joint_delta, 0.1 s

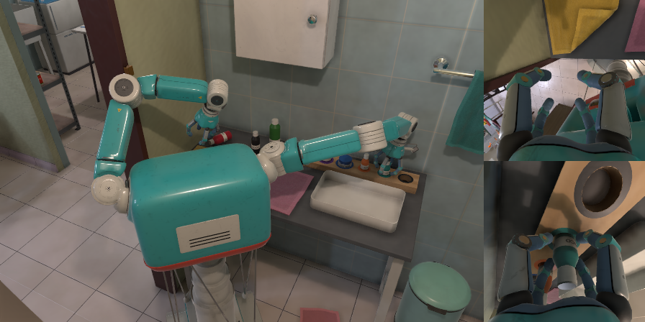R joints 92 128 -123 64 -53 82 0, 116 -772 54, 1 20 -98, -54 83 16, 50, tips 0 -31 123, 32 0 123, 0 32 123, -32 0 123. L joints 144 16 -75 92 -59 103 11, 268 -57 275, 34 30 -89, 1 -95 -31, 56, tips 0 34 123, 35 0 123, 0 -35 123, -35 0 123. Torso joints 323. Base. Camera -925 95 1020, 78 -20 -59, -27 -96 -3

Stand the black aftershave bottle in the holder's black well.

R493504519501494511503501t500500500i500500500m500500500r500500500 L500500500501500500500501t500500500i500500500m500500500r500500500 B500500500
